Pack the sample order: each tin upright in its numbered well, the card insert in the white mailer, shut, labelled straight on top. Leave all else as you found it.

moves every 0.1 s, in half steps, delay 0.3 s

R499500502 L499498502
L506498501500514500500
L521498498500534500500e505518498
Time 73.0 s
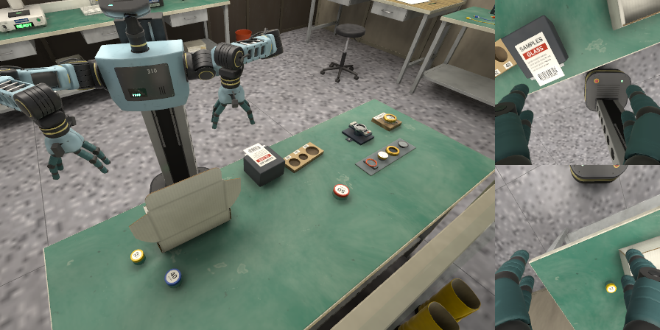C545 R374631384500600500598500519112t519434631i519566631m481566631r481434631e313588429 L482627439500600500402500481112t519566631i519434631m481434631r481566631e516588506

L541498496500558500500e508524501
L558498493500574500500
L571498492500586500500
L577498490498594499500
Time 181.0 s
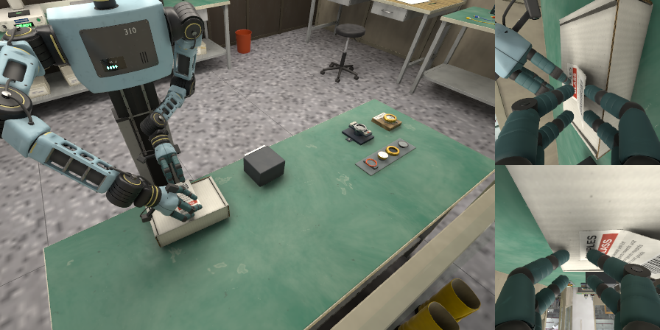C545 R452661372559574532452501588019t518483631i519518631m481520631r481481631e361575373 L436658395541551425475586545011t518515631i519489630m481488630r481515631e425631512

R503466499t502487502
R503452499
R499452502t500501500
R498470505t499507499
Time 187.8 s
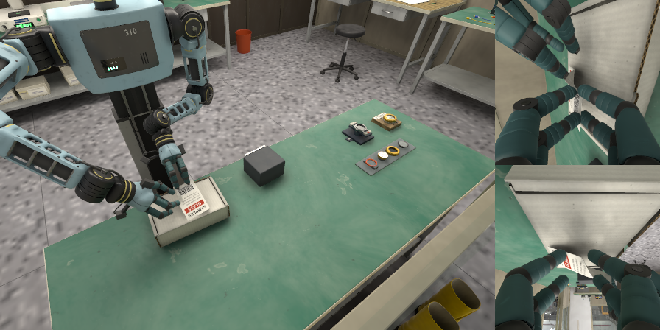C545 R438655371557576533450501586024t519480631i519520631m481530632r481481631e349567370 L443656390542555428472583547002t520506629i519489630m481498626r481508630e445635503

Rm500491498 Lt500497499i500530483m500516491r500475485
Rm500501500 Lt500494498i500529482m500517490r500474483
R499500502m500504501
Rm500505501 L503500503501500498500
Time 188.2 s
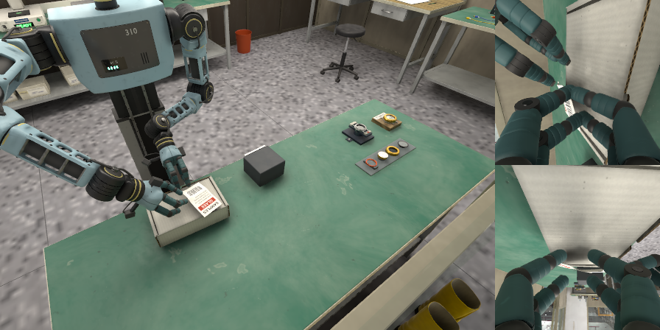C545 R440655371556576533448502585024t519480631i519520631m481516630r481481631e350567370 L443656391543552426471585544000t519500624i519492630m481501625r481508630e445635503

R501498503500500500500 L501500503t500494497i500527482m500516490r500474483
Lt500509506i500502501m500492506r500498501
Li500501501
Lm500492505r500498501
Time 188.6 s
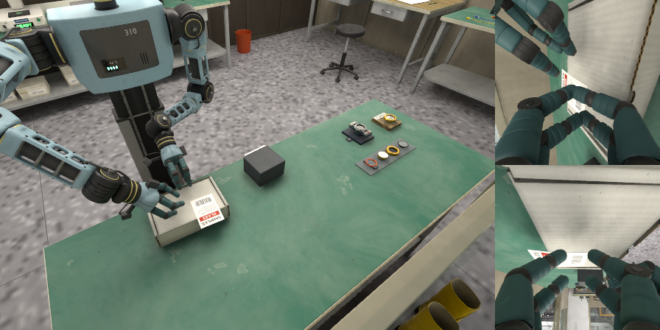C545 R440655371556576533449501586024t519480631i519520631m481519631r481481631e350567370 L443657391543553427472585545000t519501625i519493631m481501625r481509630e445635503

L505496504t500514502i500488500m500484502r500510500
L522480510t500513501i500485500m500484501r500514500
L541460516m500487500r500512499
L557444523i500493499
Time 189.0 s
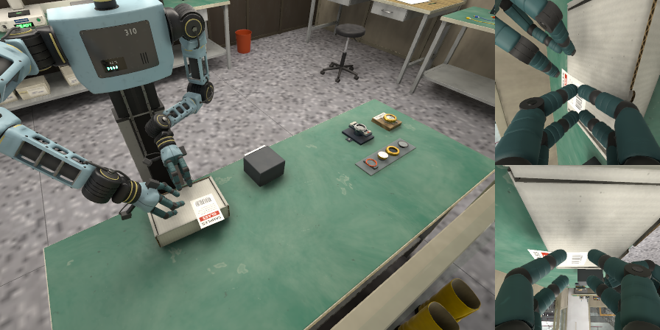C545 R440655371556576533449501586024t519480631i519520631m481519631r481481631e350567370 L443657391543553427472585545000t519509630i519493632m481493630r481509632e445635503

L566436525t500501500
L566438525i500500499
L556446521m500501500r500499500e539494511
L536464514t500499500m500501500r500499500
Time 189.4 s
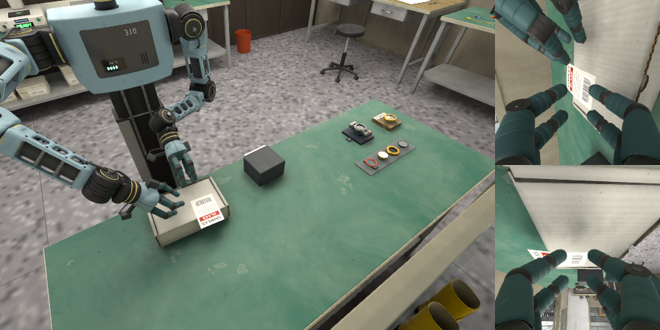C545 R440655371556576533449501586024t519480631i519520631m481519631r481481631e350567370 L450650393543553427472585545026t519521631i519479632m481479631r481521631e449634506

hold
L505494504
hold
hold
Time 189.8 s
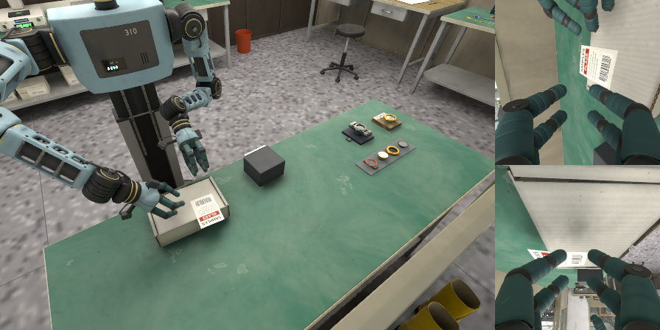C545 R440655371556576533449501586024t519480631i519520631m481519631r481481631e350567370 L458642396543553427472585545025t519521631i519479631m481479631r481521631e454634508

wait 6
L501494498499502493500
L507484490496504479500e519498487
L512468477493510457500e541496477
L520450465487514431500e566488464
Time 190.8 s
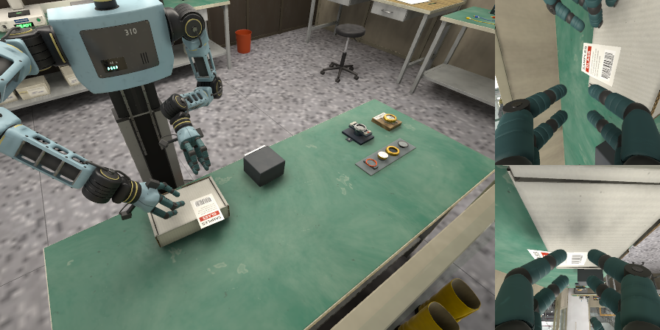C545 R440655371556576533449501586024t519480631i519520631m481519631r481481631e350567370 L459642397543553427472585545025t519520631i519480631m481480631r481521631e454634508

L525428454481520404500e588478454
L524408451477522378500e609464446
L517394453472526356500e624446442
L505390463467528337500e633426443
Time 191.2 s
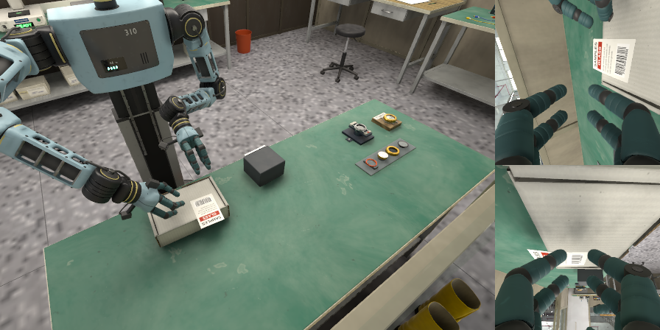C545 R440655371556576533449501586024t519480631i519520631m481519631r481481631e350567370 L461636392551537422498591542025t519520631i519480631m481480631r481520631e463632503

L493400477466532321500e636406451
L488428497467532308500e632388464
L495470517471532303500e623374480
L514516537478530304500e608366498
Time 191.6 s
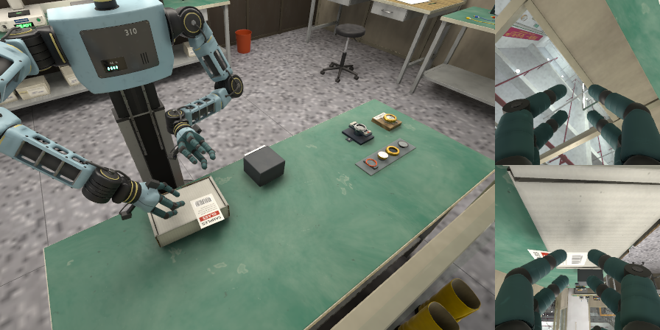C545 R440655371556576533449501586024t519480631i519520631m481519631r481481631e350567370 L463618384546481413572565524025t519520631i519479631m481480631r481520631e484622494

L546558553486528310500e591364516
L584586566496524323500e572370530
L617602576503520340500e552384541
L638602583509514362500e535400549
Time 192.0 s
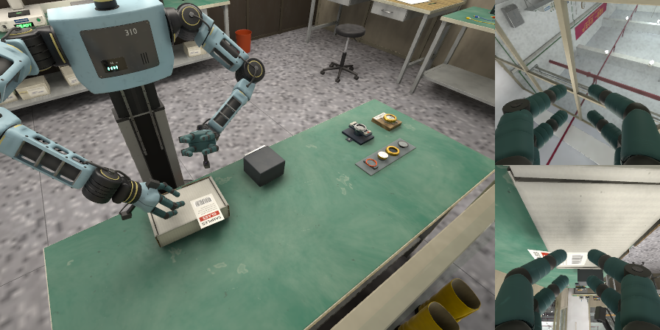C545 R440655371556576533449501586024t519480631i519520631m481519631r481481631e350567370 L462612387484448416593464505025t519520631i519479631m481480631r481520631e503601493

L642590585513510383500e523422547
L627574578514506410500e513442539
L601552564514504434500
L564532544509502460500
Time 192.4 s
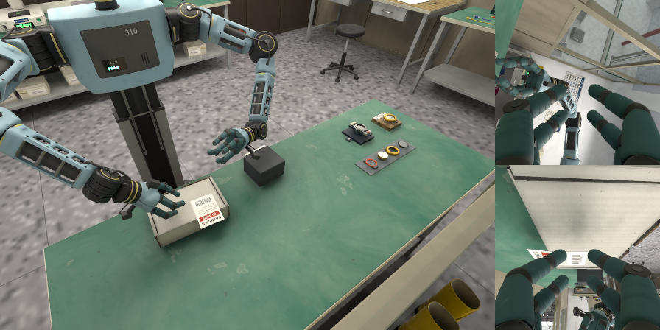C545 R440655371556576533449501586024t519480631i519520631m481519631r481481631e350567370 L479629399442485420530405496025t519520631i519479631m481480631r481520631e510583500

hold
hold
L499500502501500498500
hold
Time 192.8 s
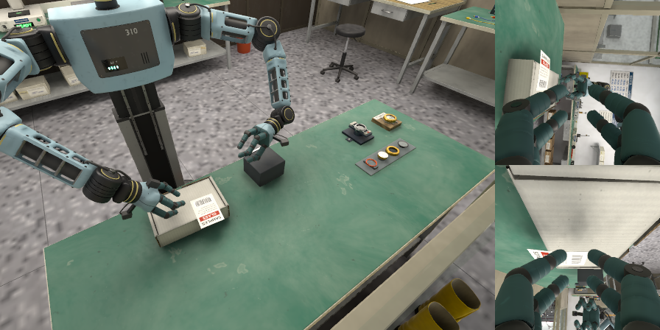C545 R440655371556576533449501586024t519480631i519520631m481519631r481481631e350567370 L496639409440512421493401489025t519520631i519479631m481480631r481520631e511578505

hold
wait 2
L496498500
L494496499
hold
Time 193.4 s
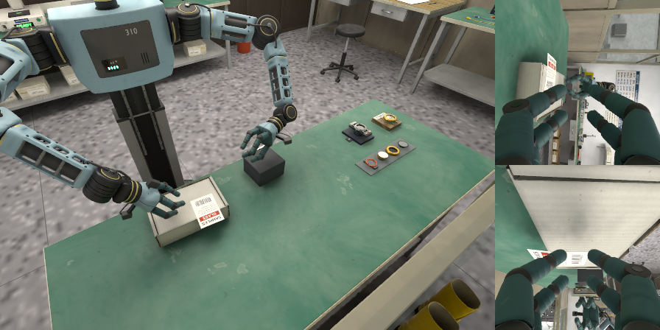C545 R440655371556576533449501586024t519480631i519520631m481519631r481481631e350567370 L496639410440514421492401489025t519520631i519479631m481480631r481520631e511578505

hold
hold
hold
B501502496
B502506485
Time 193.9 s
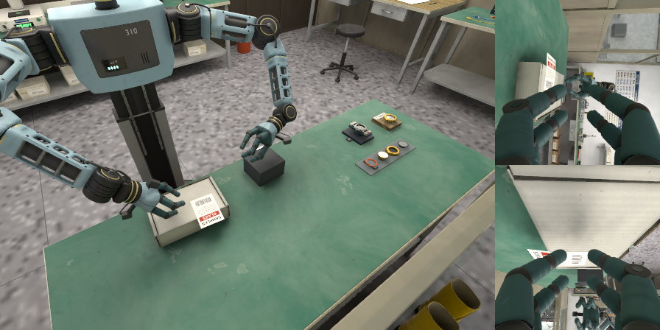C545 R440655371556576533449501586024t519480631i519520631m481519631r481481631e350567370 L496639410440514421492401489025t519520631i519479631m481480631r481520631e511578506

B504512470
B506518455
B508524443
B509528433
B511530426
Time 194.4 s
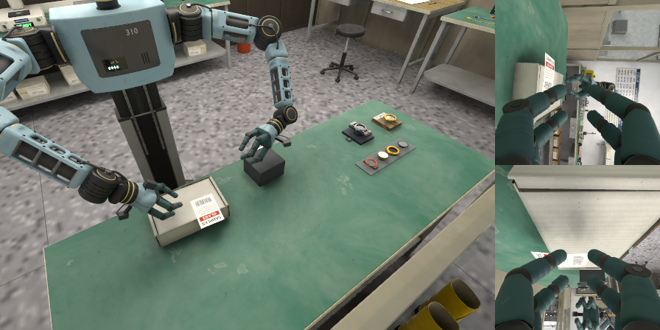C545 R436655369558576530454501589024t519480631i519520631m481519631r481481631e346567374 L494639404436514425491401489025t519520631i519479631m481480631r481520631e517578497

B512531423
B512531423
B511530426
B510527432
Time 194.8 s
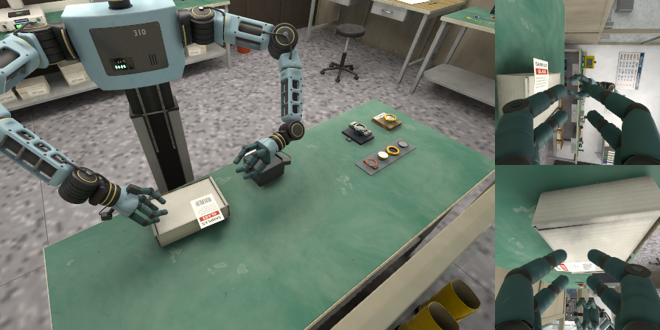C545 R426655363563576518471501596024t519480631i519520631m481519631r481481631e337567386 L490639386422514438489401491025t519520631i519479631m481480631r481520631e529578472

L497498503 B508523442
B506519454
B504513468
B502507484
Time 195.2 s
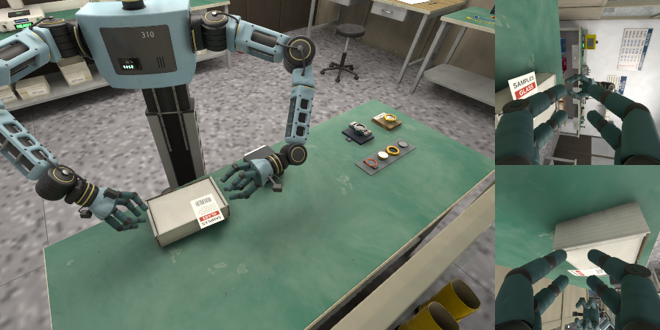C545 R413655358565576505492501600024t519480631i519520631m481519631r481481631e331567398 L480639368411514455488401494025t519520631i519479631m481480631r481520631e536578446

hold
hold
hold
hold
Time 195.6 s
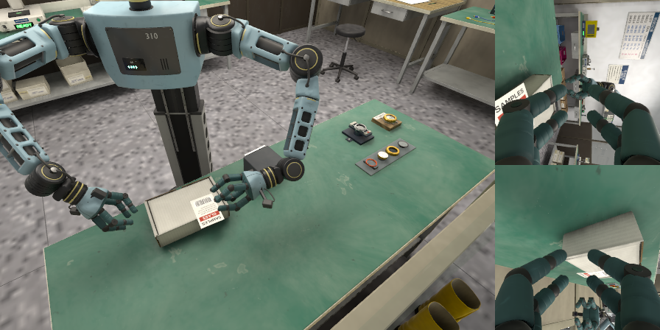C545 R408655358565576500499501600024t519480631i519520631m481519631r481481631e330567403 L476639362408514463487401494025t519520631i519479631m481480631r481520631e537578437

hold
R515496520500488500500t500505500i500495500m500496501r500505500 L511526505499500502500
R532494541501474498500 L522554510498500504500
R549490561501462498500t500505500i500495500m500496500 L536582514498500505500
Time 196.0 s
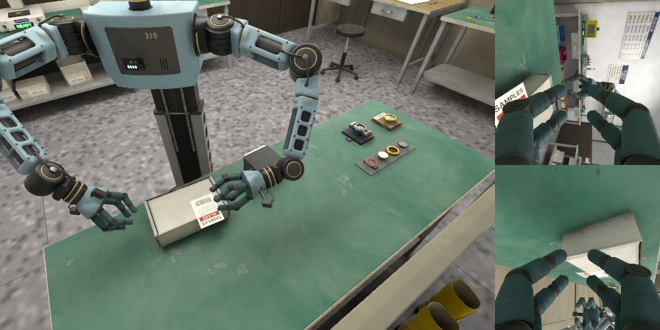C545 R408655358565576500499501600024t519480631i519520631m481519631r481481631e330567402 L475639363408514462487401495025t519520631i519479631m481480631r481520631e537578438

R557490569501456498500i500496499m500496499r500505499 L539594515498498505500
R562488573501452498500t500507498i500489496m500489496r500512496 L536594514498498505500
R562488573501452498500t500501500i500499500m500499500r500501500 L526590511
R557488569503456497500 L512580508
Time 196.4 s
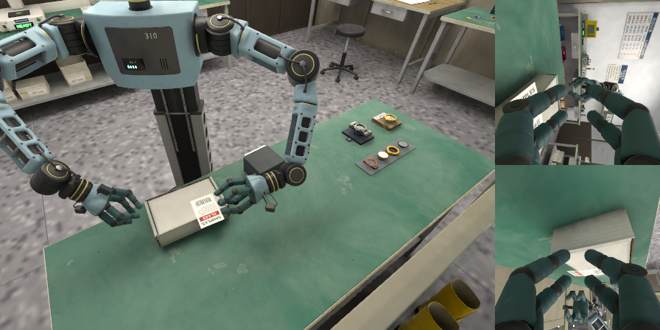C545 R413654364565575509485501599014t519485631i519515631m481516631r481485631e333567401 L480648364408511462490401495025t519520631i519479631m481480631r481520631e534585434

R548490559503462497500m500504502 L502570505498500499500
R530494540501474498500m500502501r500497501 L497546503
R514496522r500498500 L495524502
R502498510500496500500
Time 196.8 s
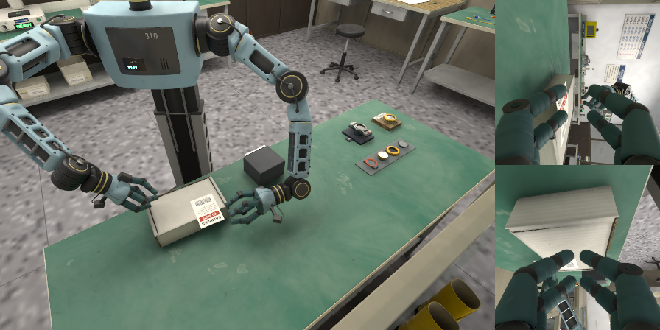C545 R423653376561575527460500592009t519487631i519512630m481513630r481488631e340568399 L484663365408509462492400496025t519520631i519479631m481480631r481520631e526596430

hold
hold
hold
hold
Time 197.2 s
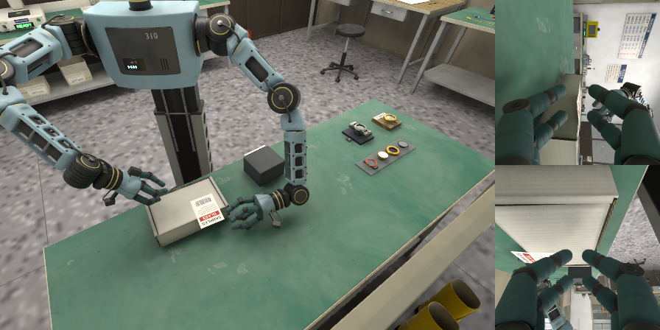C545 R426652380559574532452500588011t519486631i519513631m481514631r481486631e341568399 L484667365408509462492400497025t519520631i519479631m481480631r481520631e523599429

hold
R497500501
hold
hold
R497500503
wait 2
L476496494
L456496485
L440496478
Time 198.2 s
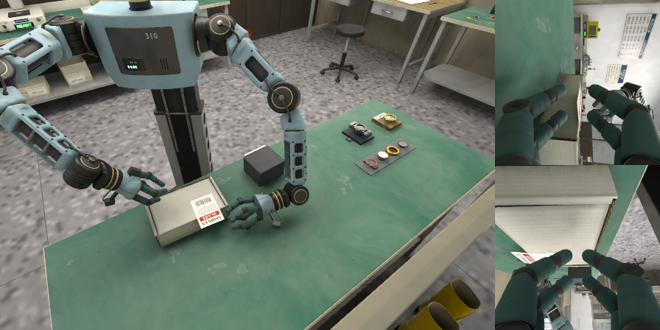C545 R426652380559574532452500588011t519486631i519513631m481514631r481486631e341568399 L484667365408509462492400497025t519520631i519479631m481480631r481520631e523599429

R497498501 L438498477
L444498479
L455498484
L471498491
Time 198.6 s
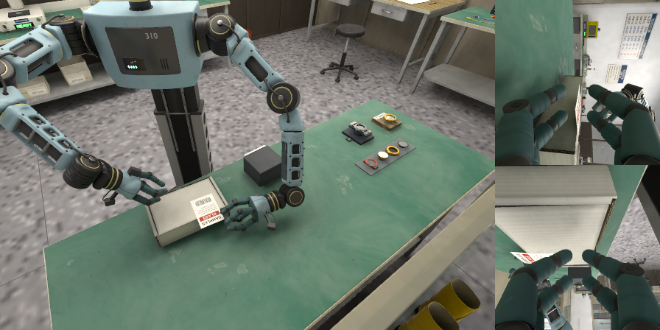C545 R426652380559574532452500588011t519486631i519513631m481514631r481486631e341568399 L477667363408509462492400497025t519520631i519479631m481480631r481520631e522599427

L486498498
hold
hold
hold
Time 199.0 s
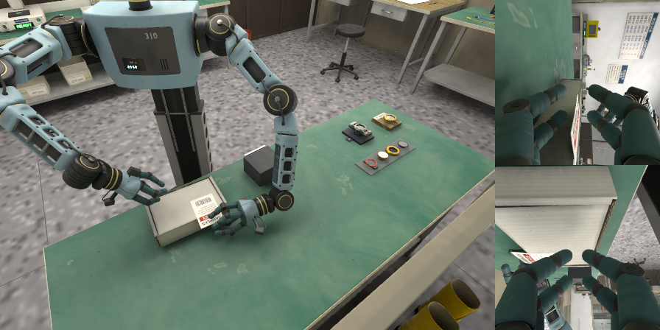C545 R426652380559574532452500588011t519486631i519513631m481514631r481486631e341568399 L470667360408509462492400497025t519520631i519479631m481480631r481520631e520600425

Lt500496500i500505500m500504500r500495500
hold
Lt500495500r500495500
Lt500495500i500505500m500504500r500495500
Lt500496500i500505500m500504500r500495500
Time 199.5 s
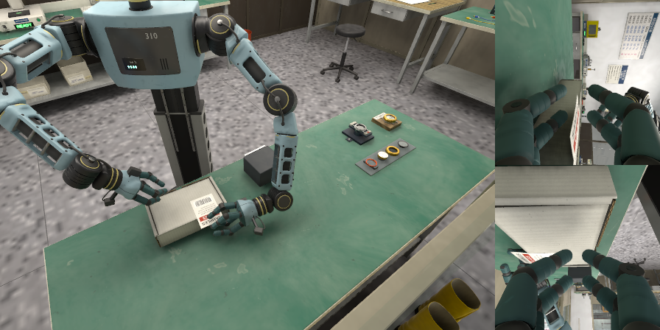C545 R426652380559574532452500588011t519486631i519513631m481514631r481486631e341568399 L470667360408509462492400497021t519519631i519481631m481481631r481519631e520600425

Lt500495500i500505500r500495500
Lt500495500i500505500m500504500r500495500
Li500505500m500504500r500495500
Lt500495500i500505500m500504500r500495500
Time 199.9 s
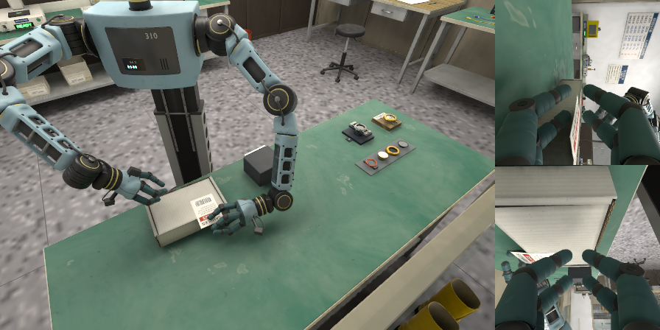C545 R426652380559574532452500588011t519486631i519513631m481514631r481486631e341568399 L470667360408509462492400497010t519513631i519487631m481485631r481513631e520600425

Lt500495500i500505500m500504500r500495500
Li500504500m500504500r500496500
Lm500504500
Lm500504501r500499500
